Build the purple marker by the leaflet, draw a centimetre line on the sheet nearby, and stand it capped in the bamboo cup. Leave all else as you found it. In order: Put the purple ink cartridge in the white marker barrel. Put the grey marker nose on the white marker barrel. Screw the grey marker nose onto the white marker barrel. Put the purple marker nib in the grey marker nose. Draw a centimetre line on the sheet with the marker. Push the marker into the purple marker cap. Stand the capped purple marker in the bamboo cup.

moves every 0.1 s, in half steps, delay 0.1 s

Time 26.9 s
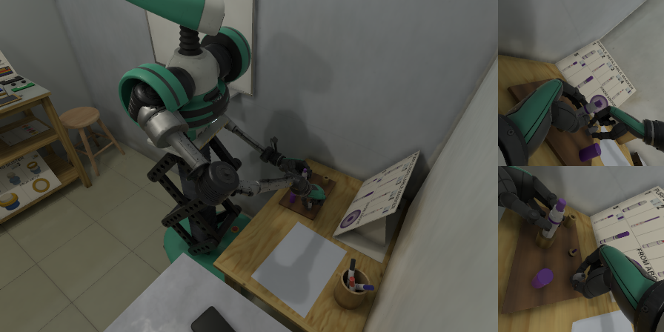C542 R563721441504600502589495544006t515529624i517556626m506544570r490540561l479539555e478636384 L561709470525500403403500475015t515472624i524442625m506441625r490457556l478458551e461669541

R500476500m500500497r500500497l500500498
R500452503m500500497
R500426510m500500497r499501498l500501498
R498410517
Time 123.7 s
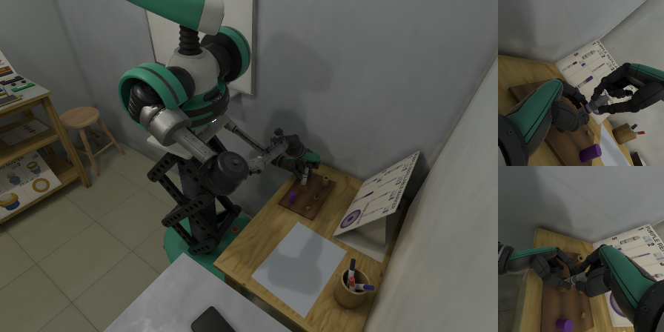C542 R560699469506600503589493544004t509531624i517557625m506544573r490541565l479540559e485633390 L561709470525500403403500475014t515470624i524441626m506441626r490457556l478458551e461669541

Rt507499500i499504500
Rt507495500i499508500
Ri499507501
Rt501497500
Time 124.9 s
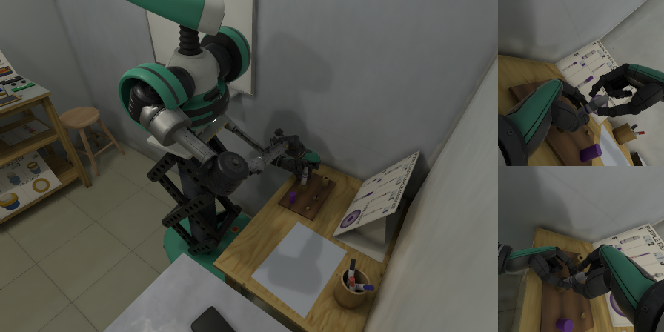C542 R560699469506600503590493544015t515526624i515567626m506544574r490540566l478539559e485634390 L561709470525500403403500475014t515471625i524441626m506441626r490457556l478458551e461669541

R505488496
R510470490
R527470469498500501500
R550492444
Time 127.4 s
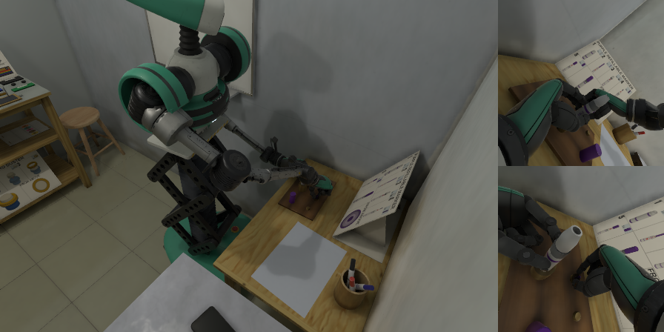C542 R573722454504600502590496544002t515533625i516556626m506544574r490540566l478539559e486639399 L561709470525500403403500475014t515471625i524441626m506441626r490457556l478458551e461669541

Rt499505500i500495499
Rt500502499
Rt501505498i501494498m500500499r500500499
Rt501509497i502489496m500500497r500500497l501500498 Lt502483495i498511496m500508496
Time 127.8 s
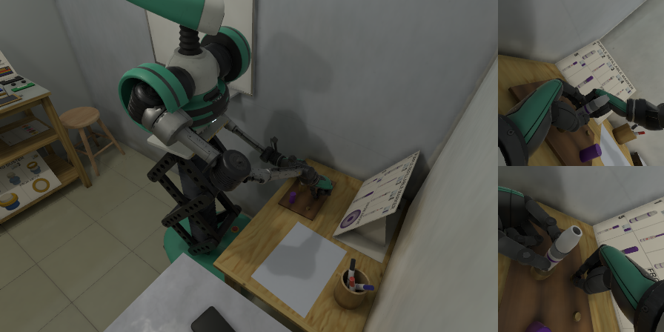C542 R573721454504600502590496544000t515535625i516553626m506544574r490540566l478539559e486639399 L561709470525500403403500475014t515471625i524441626m506441626r490457556l478458551e461669541

Rt501511497i502489496
Rt501509497i501492497m500500497r500500497l501500497
Rt500505499m500500497r500500497
Rt500502499i500499499m500500497r500500497l500500498
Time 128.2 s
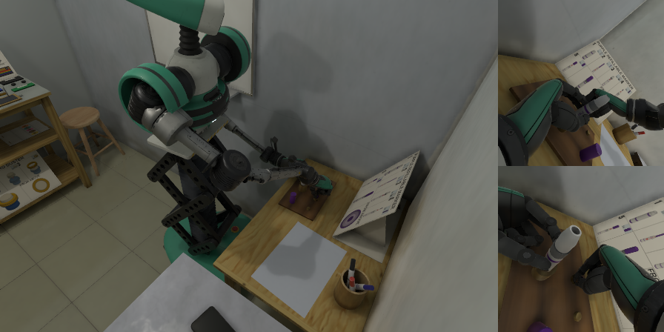C542 R573721455504600502590496544000t515538624i517547624m506544571r490540563l479540556e486639399 L561709470525500403403500475014t515471625i525442626m507441625r490457556l478458551e461669541

Rm500500497r500500497l500500498
Rm500500497r500501498l500501498
Rt501504499
Rr499502499
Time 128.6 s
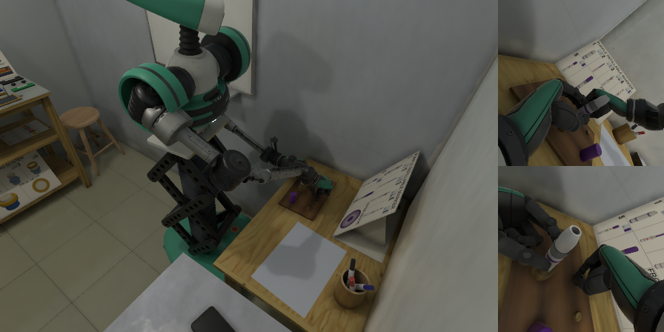C542 R573721455504600502590496544000t515537624i517549624m506544567r491541560l479540554e486639399 L561709470525500403403500475014t515471625i525442626m507441625r490457556l478458551e461669541

Rt500498501i499502502m500500508r500500506l500499506
Rt501502500i500501501m500500508
Rt501507498i501496499m500500504r500499503l500499503
Rt501511497i501492497m500500497r500500497l501500497
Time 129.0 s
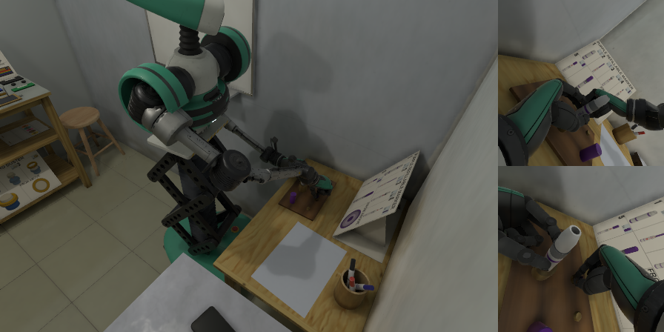C542 R573721454504600502590496544000t515537624i517549625m506544573r490540565l479539559e486639399 L561709470525500403403500475014t515471625i525442626m507441625r490457556l478458551e461669541

Rm500500497r500500497l501500497
Rt501507498i501495498m500500498
Rt501503499i500500499m500500501l500500501
Rt500495500i499509501m500500502r500500502l500500502
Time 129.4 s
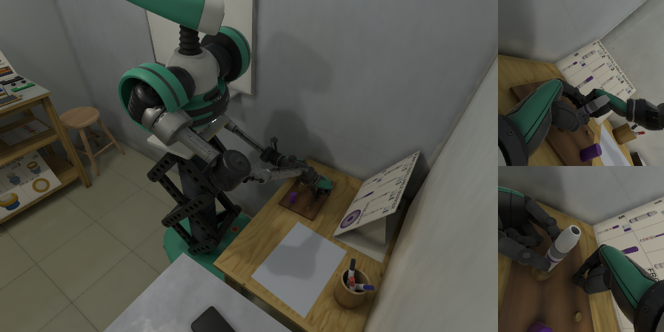C542 R573721454504600502590496544000t515538624i517550625m506544570r491540562l479539556e486639399 L561709470525500403403500475014t515471625i525442626m507441625r490457556l478458551e461669541

Rt500491501i498515501m500500504l500500503
Rt500490501i498515501l500500502
R500500500r500500502l500500502
Rt500497500l500500501 Lt503483495
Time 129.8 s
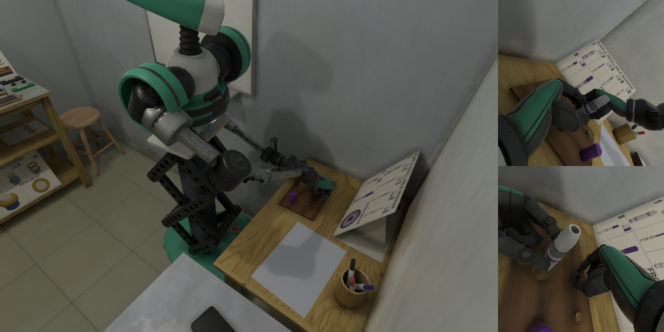C542 R573722454504600502590496544010t515529625i515565625m506544574r491540564l479539559e486639399 L561709470525500403403500475014t515471625i525442626m507441625r490457556l478458551e461669541

Ri500501500
hold
hold
hold
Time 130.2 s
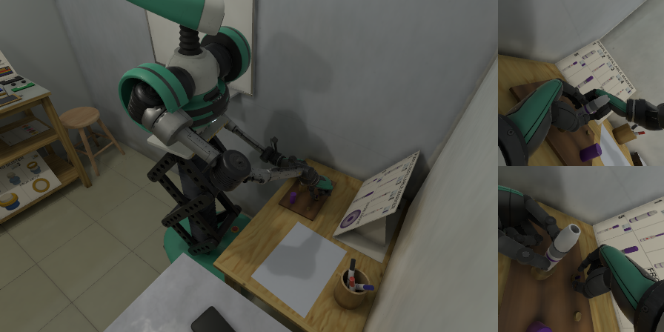C542 R573722454504600502590496544011t515528625i515565625m506544574r491540565l479539560e486639399 L561709470525500403403500475014t515471625i525442626m507441625r490457556l478458551e461669541

hold
hold
hold
hold
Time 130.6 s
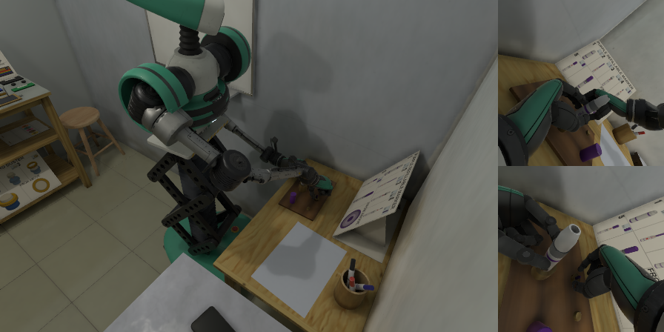C542 R573722454504600502590496544011t515528625i515565625m506544574r491540565l479539560e486639399 L561709470525500403403500475014t515471625i525442626m507441625r490457556l478458551e461669541

hold
hold
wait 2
R503500498
R505500496
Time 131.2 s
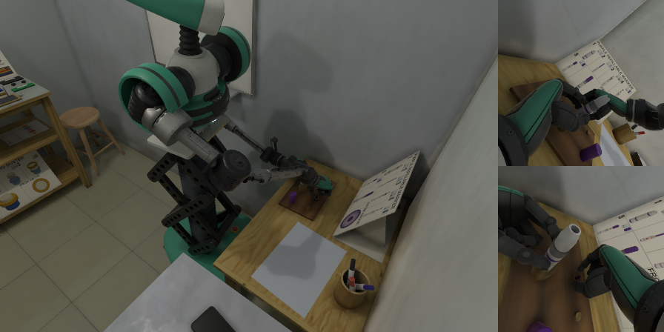C542 R573722454504600502590496544011t515528625i515565625m506544574r491540565l479539560e486639399 L561709470525500403403500475014t515471625i525442626m507441625r490457556l478458551e461669541

R503500498
hold
R500500500
hold
Rt500504500i500497500
Rt500506500i500495500
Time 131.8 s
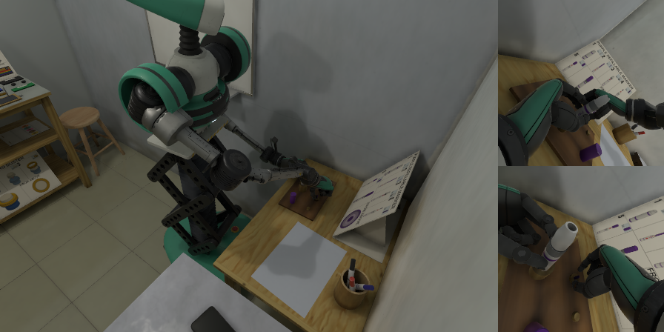C542 R574722454504600502590496544011t515528625i515565625m506544574r491540565l479539560e487639399 L561709470525500403403500475014t515471625i525442626m507441625r490457556l478458551e461669541

Rt500506500i500495500
Rt500506500i501494500
Rt500505500i501495500
Rt500505500i501494500
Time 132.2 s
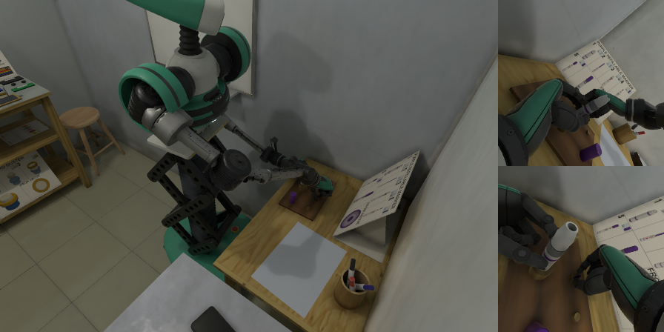C542 R574722454504600502590496544001t515535625i516559626m506544574r491540565l479539560e487639399 L561709470525500403403500475014t515471625i525442626m507441625r490457556l478458551e461669541

Rt500501500i500494500
Rt500500499i500494499 Lt504483495i497511496
Rt500506498i500496498
Rt501512496i501494497m500500498r499500499l500500498
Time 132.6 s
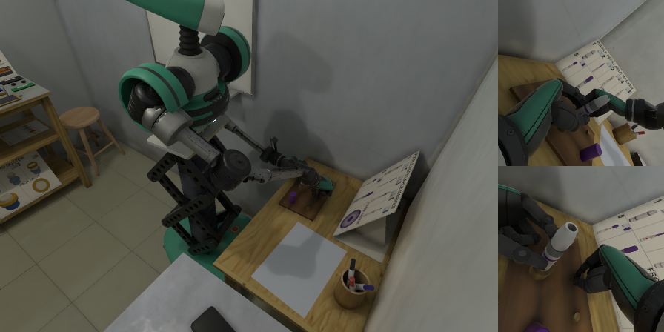C542 R574722454504600502590496544000t515535625i516554626m506544574r491540565l479539560e487639399 L561709470525500403403500475014t515471625i524441626m507441625r490457556l478458551e461669541

Rt501513496m500500497r500500497l501500497
Rt501511497m500500497r500500497
Rt501508498i501495498m500500497r500500497l501500497
Rt501506498m500500497r500500497
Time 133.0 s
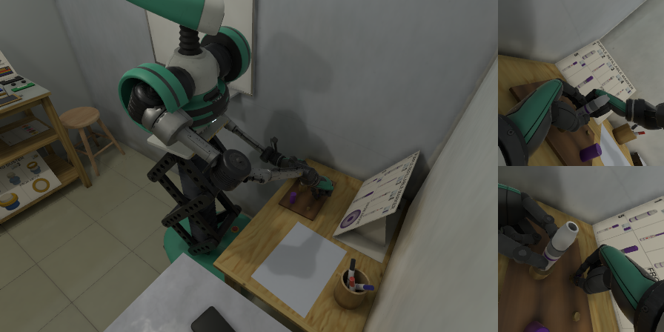C542 R574722454504600502590496544000t515538624i516555625m506544571r490540563l479539557e487639399 L561709470525500403403500475014t515471625i524441626m507441625r490457556l478458551e461669540

Rt501508498i501494498m500500497l500500498
Rt501509498i501493498m500500497r500501498l500501498
Rt501507498i501495498m500500497
Rl500501499
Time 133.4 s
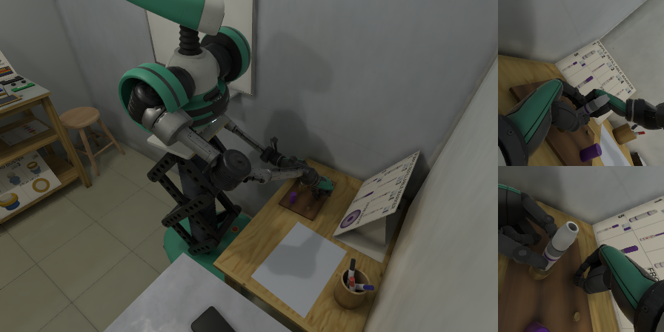C542 R574722454504600502590496544000t515537625i516555625m506544568r490541560l479540554e487639399 L561709470525500403403500475014t515471625i524441626m507441625r490457556l478458551e461669540

Rt501509497i501493498r499501499
Rt501507498i501495499
Rt501508498i501494498
Rt501509497i501492497m500500499r500501499l500500499
